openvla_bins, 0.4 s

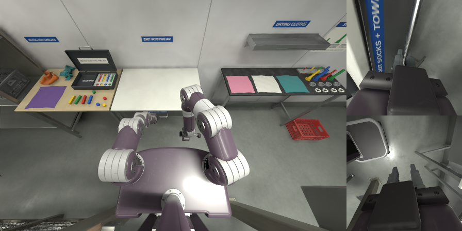R 85 167 927, -7 34 94, 0 -94 34, 34. L -182 14 1170, 0 -13 99, 1 99 13, 12. Base. Head 0 60. Camera 1789, 0 -50 -87

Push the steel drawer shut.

128 128 128 128 128 128 93 128 129 128 128 129 129 27 128 128 128 128 128
